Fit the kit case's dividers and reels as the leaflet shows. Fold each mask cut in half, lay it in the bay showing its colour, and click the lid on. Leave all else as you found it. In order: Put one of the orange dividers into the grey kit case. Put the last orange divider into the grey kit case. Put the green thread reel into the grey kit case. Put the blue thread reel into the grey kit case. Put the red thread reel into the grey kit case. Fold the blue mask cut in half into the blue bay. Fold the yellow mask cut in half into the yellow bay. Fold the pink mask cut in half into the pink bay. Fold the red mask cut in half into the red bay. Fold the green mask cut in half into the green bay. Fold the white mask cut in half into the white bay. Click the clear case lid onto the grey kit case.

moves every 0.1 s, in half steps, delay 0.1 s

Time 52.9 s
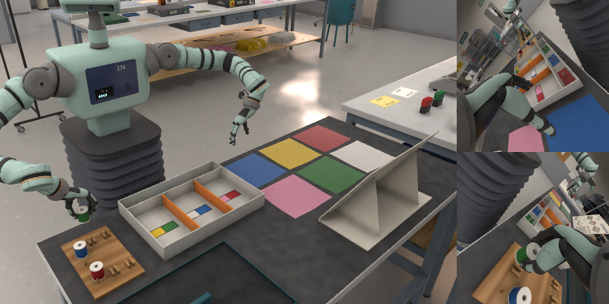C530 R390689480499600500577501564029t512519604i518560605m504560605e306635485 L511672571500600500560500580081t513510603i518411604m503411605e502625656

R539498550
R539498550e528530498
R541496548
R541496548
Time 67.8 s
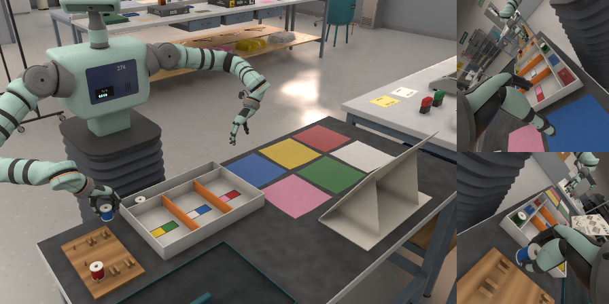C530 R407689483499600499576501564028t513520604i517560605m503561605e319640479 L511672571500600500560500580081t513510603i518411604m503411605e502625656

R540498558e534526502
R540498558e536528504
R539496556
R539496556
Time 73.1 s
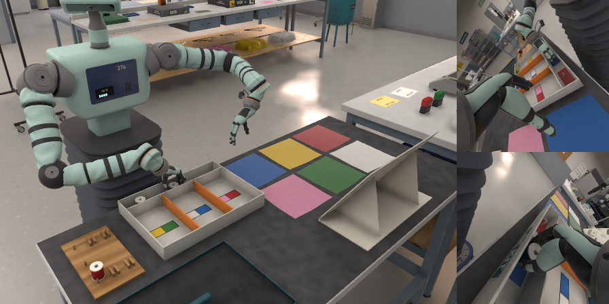C530 R449709540500600500576500564028t513519604i518559605m504561605e365666498 L511672571500600500560500580081t513510603i518411604m503411605e502625656

R498496500
hold
hold
hold
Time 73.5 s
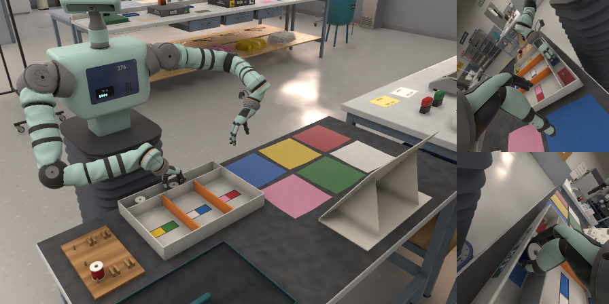C530 R449709540500600500576500564028t513519604i518559605m504561605e365666497 L511672571500600500560500580081t513510603i518411604m503411605e502625656

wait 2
Rt501513497i499492498m500496499
R496498500t500504499i500497499m500499499
Rt500499500i500501500m500501500
Rt500499500i500501500m500501500
Rt500498500i500502500m500502500
Rt500498500i500502500m500503500
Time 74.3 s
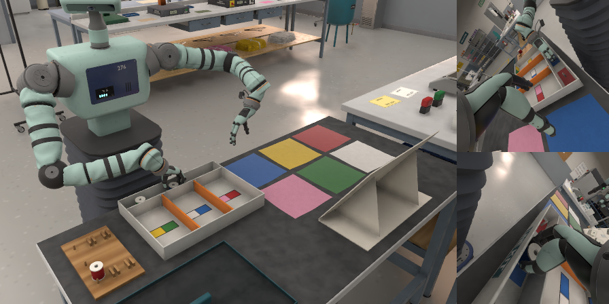C530 R449709540500600500576500564032t513517604i518561605m504563605e365666497 L511672571500600500560500580081t513510603i518411604m503411605e502625656

R498498500t500494500i500506500m500506500
Rt500492500i500508500m500507500
hold
hold
hold
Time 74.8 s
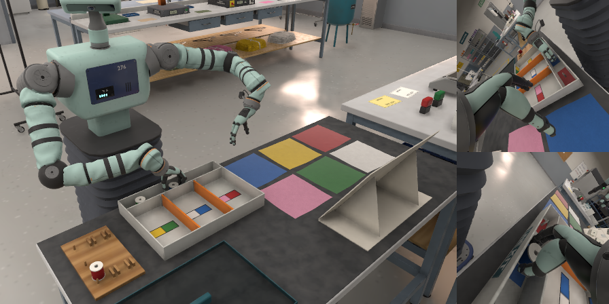C530 R449709540500600500576501564046t513510604i518569605m504569605e365666498 L511672571500600500560500580081t513510603i518411604m503411605e502625656

hold
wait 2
R498488500t500497500i500503500m500503500
R496476500
R496464500
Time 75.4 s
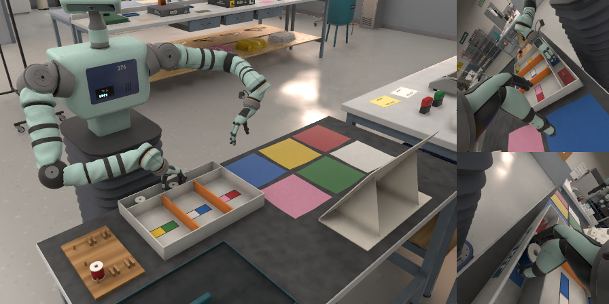C530 R449708540500600500576500564050t513508604i518570605m504571605e365665497 L511672571500600500560500580081t513510603i518411604m503411605e502625656

R498454500
R498444500
R496438498
R491446485
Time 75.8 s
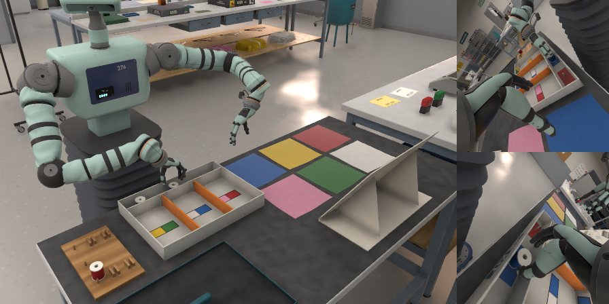C530 R449699540500600499577500564054t513506604i518573605m504573605e366662494 L511672571500600500560500580081t513510603i518411604m503411605e502625656

R486460471
R479478455502500500500
R474492441
R472498438e459490480
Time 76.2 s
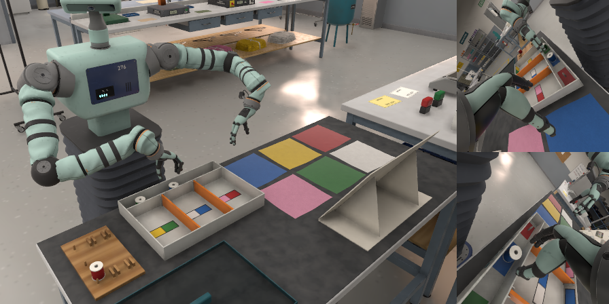C530 R446690534500600500577500564054t513506604i518573605m504573605e364657487 L511672571500600500560500580081t513510603i518411604m503411605e502625656

R470498438e459490484
R470500438
R472500438
R472498438
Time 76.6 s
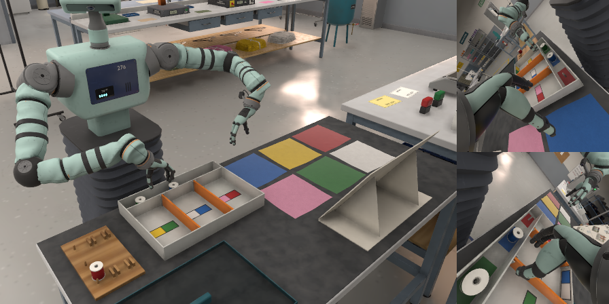C530 R441690520500600500576500564054t513506604i518573605m504573605e354654483 L511672571500600500560500580081t513510603i518411604m503411605e502625656

R472498438
R472498438
R472498438
R472498438
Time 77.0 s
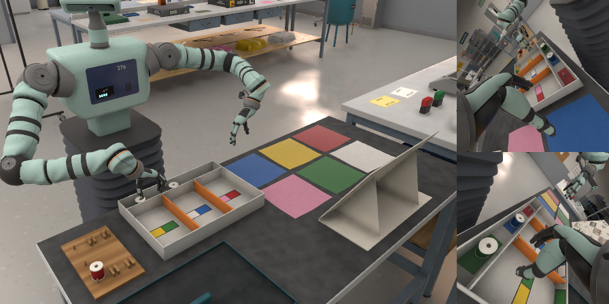C530 R435691505500600501576500564054t513506604i518573605m504573605e347650480 L511672571500600500560500580081t513510603i518411604m503411605e502625656

R472498438
R472498438
R472498438
R472498438
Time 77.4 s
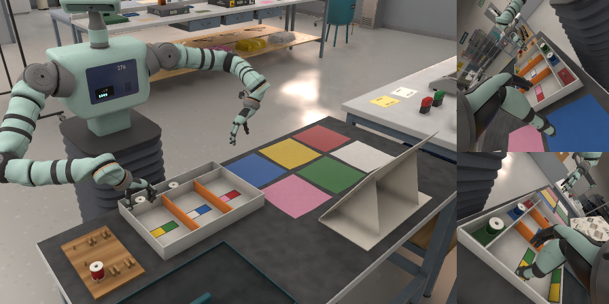C530 R429691491500600501576500564054t513506604i518573605m504573605e341646478 L511672571500600500560500580081t513510603i518411604m503411605e502625656

R472498438
R472498438e490496499
R472498440
R472498440
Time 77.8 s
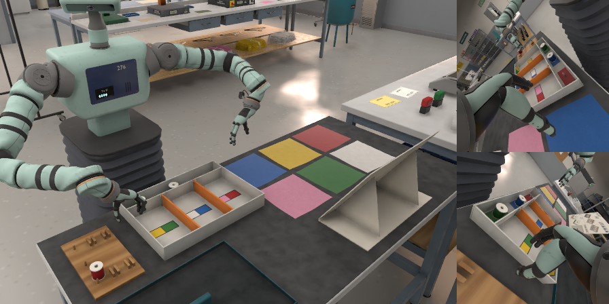C530 R424691477500600501576500564054t513506604i518573605m504573605e337644477 L511672571500600500560500580081t513510603i518411604m503411605e502625656

R472496438
R472498438
R472498438
R474498439
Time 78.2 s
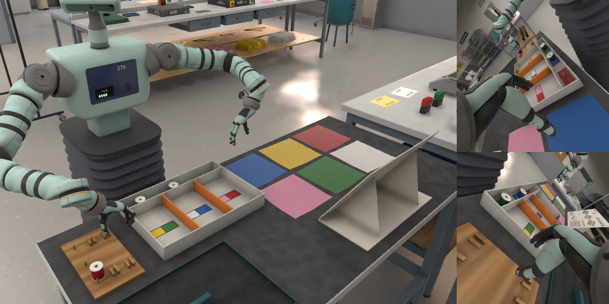C530 R418691463500600501576499564054t513506604i518573605m504573605e336642476 L511672571500600500560500580081t513510603i518411604m503411605e502625656

R474498439
R472498440
R472498440
R475504445
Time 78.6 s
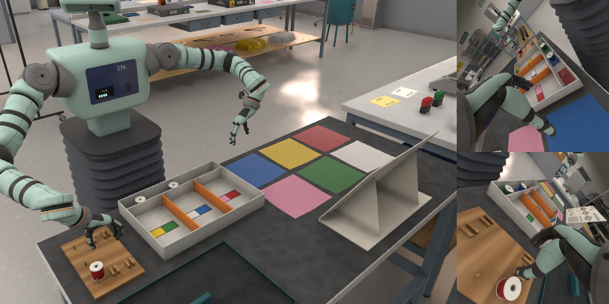C530 R412691449500600501576499565054t513506604i518573605m504573605e339639474 L511672571500600500560500580081t513510603i518411604m503411605e502625656

R479514453
R488534473498500500500
R495550490
R498552498
